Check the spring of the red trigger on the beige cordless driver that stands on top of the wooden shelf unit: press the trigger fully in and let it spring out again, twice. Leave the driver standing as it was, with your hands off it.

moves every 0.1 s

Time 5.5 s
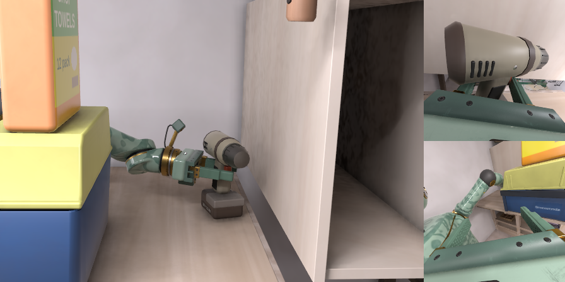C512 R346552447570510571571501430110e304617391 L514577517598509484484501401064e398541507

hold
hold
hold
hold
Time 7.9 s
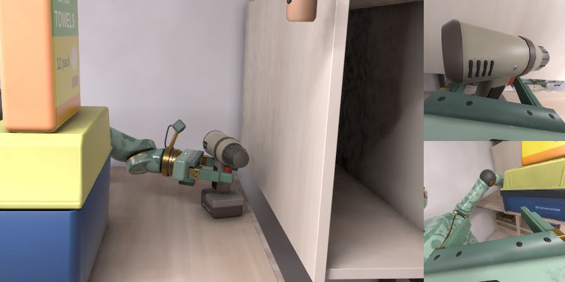C512 R347552448570510571571501430110e304617391 L515577517598509484484500401090e398541507

hold
hold
L500500500500500500460
L500500500500500500460
L499499500500500500460
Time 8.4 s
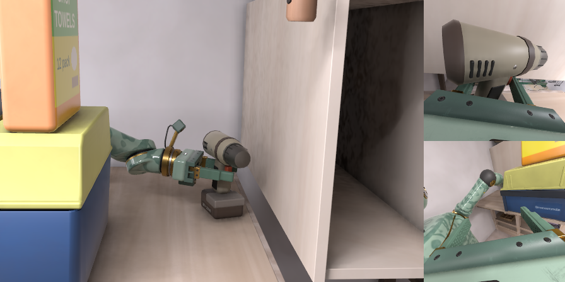C512 R347552448570510571571501430110e304617391 L514577517598509484484500401064e398541507

L500499500500500500490
L500499500500500500490
L500499500500500500490
hold
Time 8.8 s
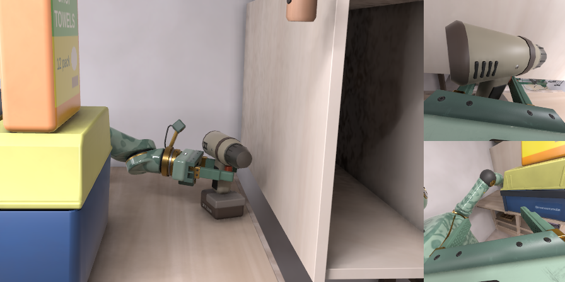C512 R347552448570510571571501430110e304617391 L514577517598509484484500401064e398541507

hold
hold
hold
hold
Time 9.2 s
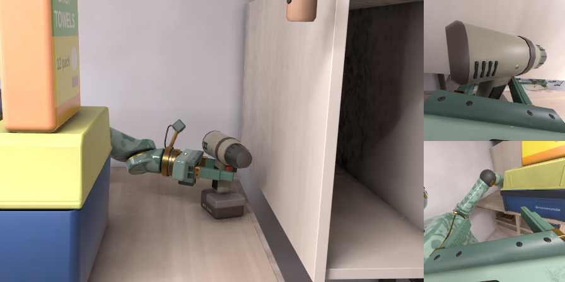C512 R347552448570510571571501430110e304617391 L514577517598509484484500401064e398541507

hold
hold
hold
hold
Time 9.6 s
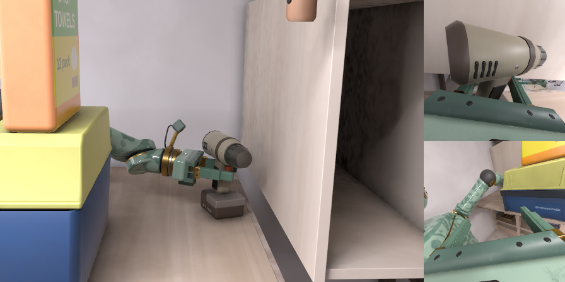C512 R347552448570510571571501430110e304617391 L514577517598509484484500401064e398541507

hold
hold
hold
hold
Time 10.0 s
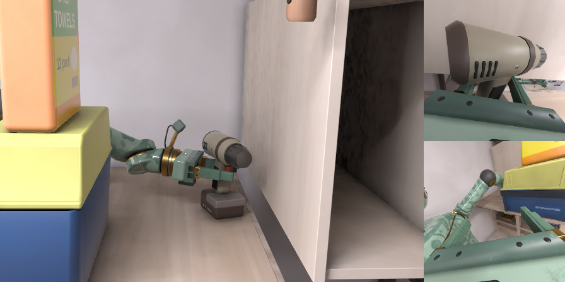C512 R347552448570510571571501430110e304617391 L514577517598509484484500401064e398541507

hold
hold
hold
hold
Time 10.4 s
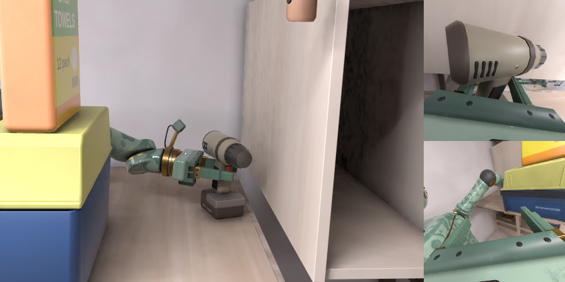C512 R347552448570510571571501430110e304617391 L514577517598509484484500401064e398541507

hold
hold
hold
hold
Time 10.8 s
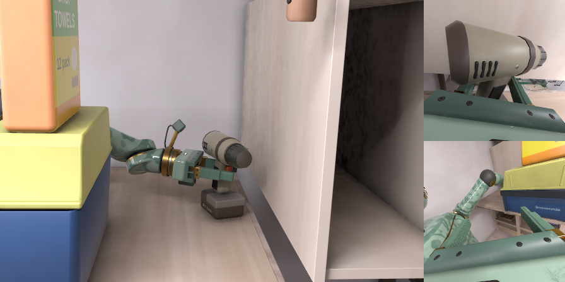C512 R347552448570510571571501430110e304617391 L514577517598509484484500401064e398541507

hold
hold
hold
hold
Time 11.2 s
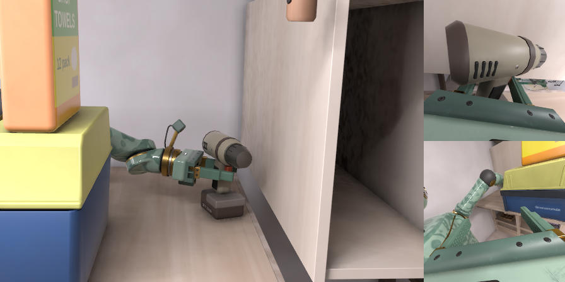C512 R347552448570510571571501430110e304617391 L514577517598509484484500401064e398541507

hold
hold
hold
hold
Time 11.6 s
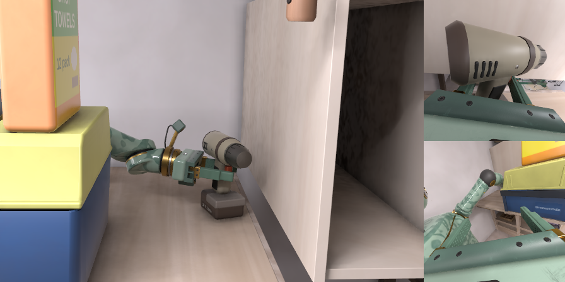C512 R347552448570510571571501430110e304617391 L514577517598509484484500401064e398541507

hold
hold
L500499500500500500540
L500499500500500500540
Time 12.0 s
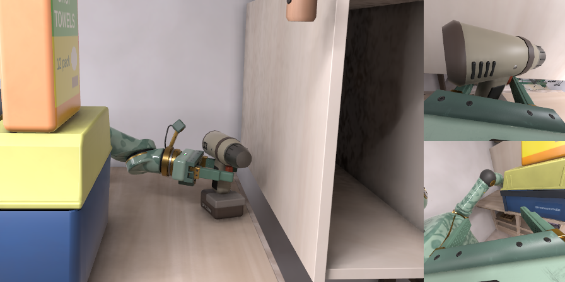C512 R347552447570510571571501430110e304617391 L515577516598509484484500401084e398541507

L499500502500500500526
hold
L499500501
L495500500
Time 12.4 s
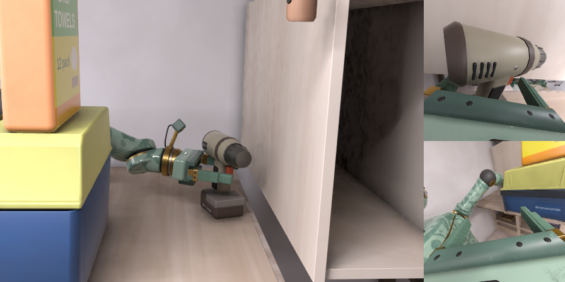C512 R347552448570510571571501430110e304617391 L514577517598509484484500401110e398541507

L487499501
L478497502500501500500
L472496504500502500500
L467495506500503500500
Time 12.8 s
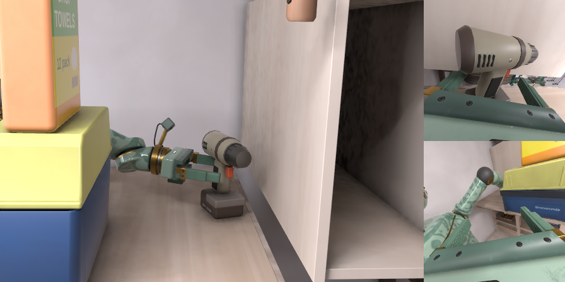C512 R347552447570510571571501430110e304617391 L507576518598509483482500402110e393537506

L463494509500504500500
L464493511500505500500
L467492513499505500500
L472491514500505500500
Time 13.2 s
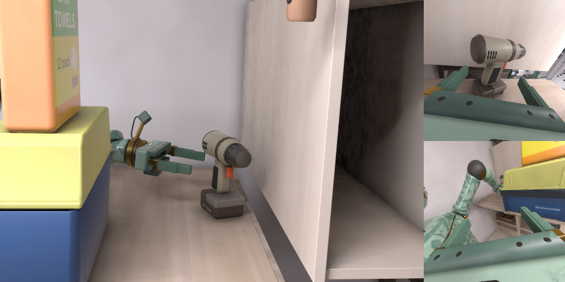C512 R347552448570510571571501430110e304617391 L492573523597508477476500403110e385528510

L476491515500504501500
L479492514500504501500
L482493512500503500500
L488495508500502500500e495495505
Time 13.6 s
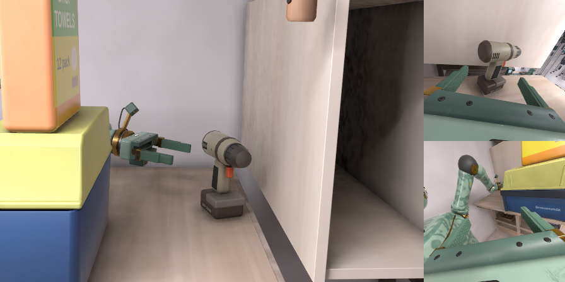C512 R347552448570510571571501430110e304617391 L483570529595509471471500404110e380522516

L495497504e498499500
Le500501500
hold
hold
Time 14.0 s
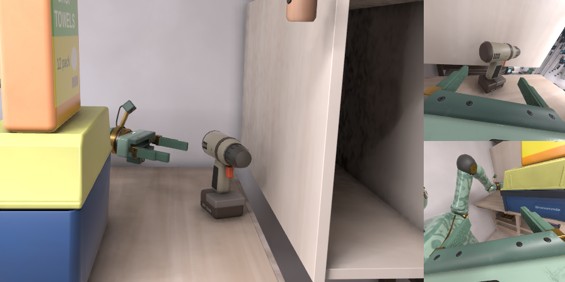C512 R347552447570510571571501430110e304617391 L482570529595509471471500404110e379521517

hold
hold
L499499501
hold
L500500501
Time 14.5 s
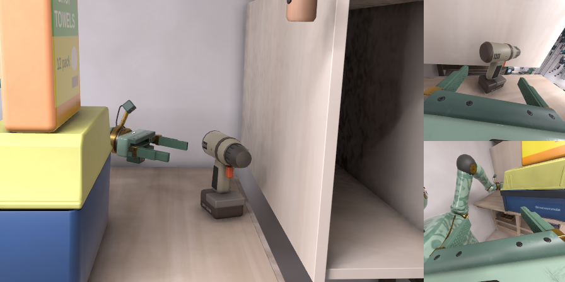C512 R347552448570510571571501430110e304617391 L482569530595509471471500404110e379521517

L500500501
hold
hold
hold
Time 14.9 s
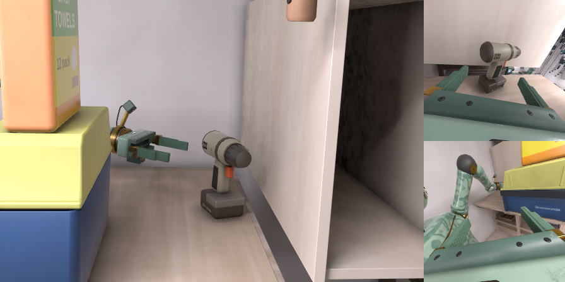C512 R347552448570510571571501430110e304617391 L482569530595509471471500404110e380521517

hold
hold
hold
hold
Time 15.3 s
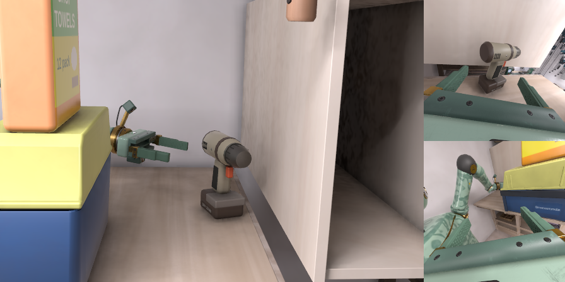C512 R347552448570510571571501430110e304617391 L482569530595509471471500404110e380521517

done
